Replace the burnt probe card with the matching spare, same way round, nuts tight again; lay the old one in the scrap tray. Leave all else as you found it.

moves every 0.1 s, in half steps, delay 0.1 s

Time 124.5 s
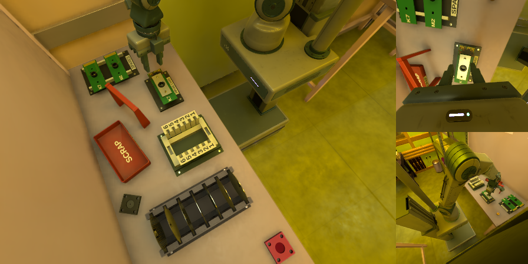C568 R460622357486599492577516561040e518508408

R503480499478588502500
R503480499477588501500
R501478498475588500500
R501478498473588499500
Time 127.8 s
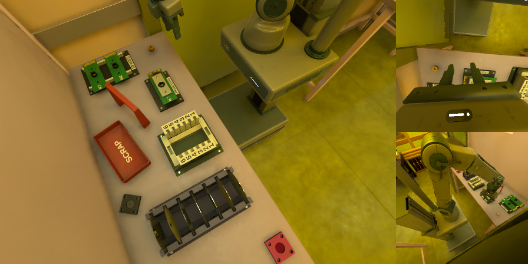C568 R477612382510599505563497423040e538501402

R501496457497494496500
R501496453498494495500
R502494446498492495500e484506484
R506494439498490495500e482506479
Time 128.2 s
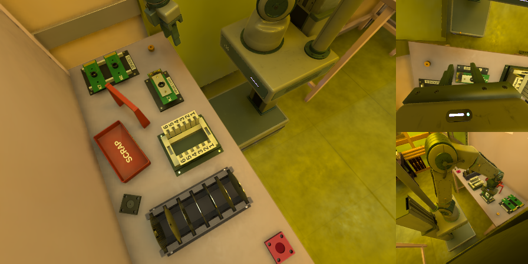C568 R477611374513599505566495425040e535502402

R508494434498492495500e482506479
R512496431501492494500e478506477
R517496427502490492500e479508472
R522494421502488492500e481508467
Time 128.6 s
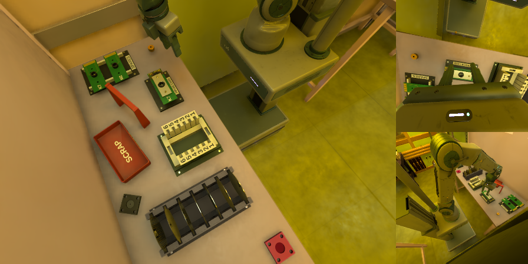C568 R479610360517598505571492430040e531504397

R528494419502488492500e483510464
R533494418502488492500e485510460
R540496415502486492500e487512457
R545496413504486493500e490512451
